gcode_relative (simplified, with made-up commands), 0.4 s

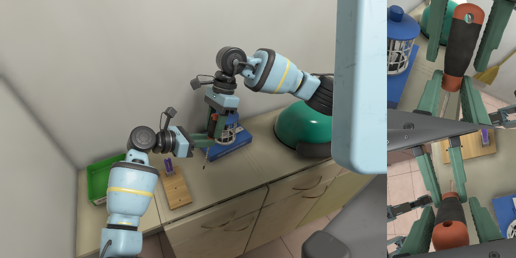R 522 30 235, -17 40 -90, 96 -15 -24, 46. L 517 52 207, -23 -90 -36, -96 15 24, 25. Base. Camera 168 308 690, 61 -36 -71, -56 -83 -6

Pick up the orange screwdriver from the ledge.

T1 G91 G1 X-1.3 Y-0.3 Z0.8 A0.0 B0.0 C0.0 S5.6
T2 G91 G1 X0.0 Y0.0 Z0.0 A0.0 B0.0 C0.0 S0.4
